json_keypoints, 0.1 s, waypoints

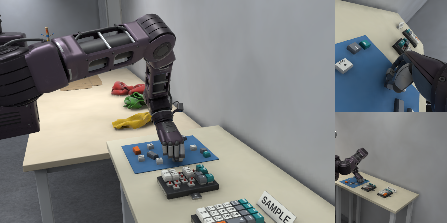R 471 -80 1, 0 0 -100, -12 -99 0, 7, tips 14 25 90, 15 51 91, 6 37 60, -8 33 54, -18 33 48. Base. Camera -20 -859 428, 50 82 -29, 85 -53 -4
{"arm": {"points": [471.3, -79.7, 121.1, 472.5, -66.7, 1.0, 469.4, -93.0, 1.1], "thumb": [14.4, 25.0, 89.8], "index": [15.0, 51.4, 91.0], "middle": [5.6, 36.8, 60.1], "ring": [-7.8, 33.5, 53.8], "little": [-17.6, 32.8, 48.5]}, "base": [0.0, 0.0, 0.000]}

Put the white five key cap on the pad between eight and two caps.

{"arm": {"points": [471.2, -79.9, 149.9, 472.3, -70.2, 29.9, 469.8, -90.0, 29.9], "thumb": [14.4, 30.0, 87.4], "index": [16.0, 44.4, 88.0], "middle": [5.6, 36.8, 55.5], "ring": [-7.8, 33.4, 50.3], "little": [-17.5, 32.8, 45.3]}, "base": [0.6, -0.6, 0.000]}
